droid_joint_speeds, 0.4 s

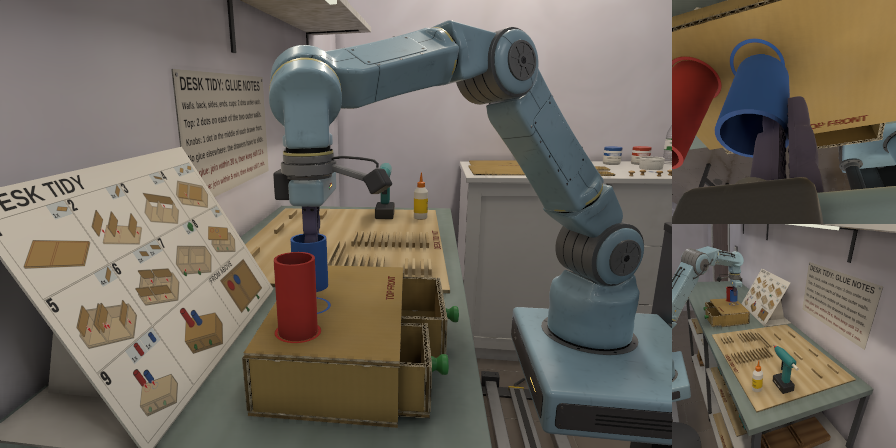R joints -27 33 16 70 -37 95 13, 523 336 1020, 0 0 -100, 2 -100 0, 3. Torso joints 404. Base. Camera 378 915 1205, 18 -95 -26, -98 -18 -3

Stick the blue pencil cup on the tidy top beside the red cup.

[-0.03, 0.03, -0.01, -0.05, -0.02, 0.04, 0.03, 1.00, 0.000, 0.000, 0.000, 0.000]
